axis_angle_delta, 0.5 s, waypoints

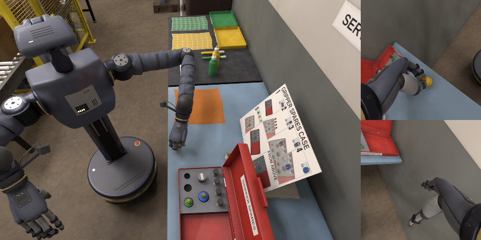R 515 -250 239, 0 0 -100, 100 0 0, 96, tips 15 -12 123, 21 106 124, 4 106 125, -13 107 122, -28 104 102. L 450 252 44, 0 0 -100, -54 84 0, 7, tips 16 -35 124, 24 -58 125, 6 -56 125, -10 -40 63, -21 -40 57. Base. Camera 897 -18 880, -52 35 -78, 60 80 -4

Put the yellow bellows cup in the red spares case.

right position: 0.0 0.0 0.0
left position: 6.5 -2.7 5.3; gripper: 0.0; thumb: 0.1 -0.8 -0.3; index: -0.1 0.7 -0.2; middle: 0.0 0.5 -0.1; ring: 0.0 -0.1 -0.6; little: 0.0 -0.1 -0.4
base: 0.0 0.0 0.0
